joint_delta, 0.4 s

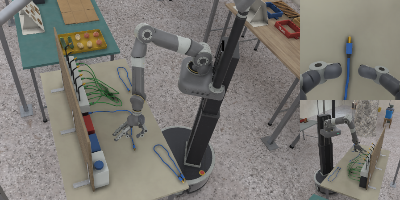R joints -12 63 28 118 40 -7 -37, 380 369 864, -4 38 -93, 92 38 12, 26, tips 0 -26 158, 30 125 157, 0 24 160, -30 124 157. Torso joints 943. Base. Camera 231 1498 2454, 5 -68 -73, -98 -17 9

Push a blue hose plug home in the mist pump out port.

R491514498487502496504501t500500500i500500500m500500500r500500501 B500500500
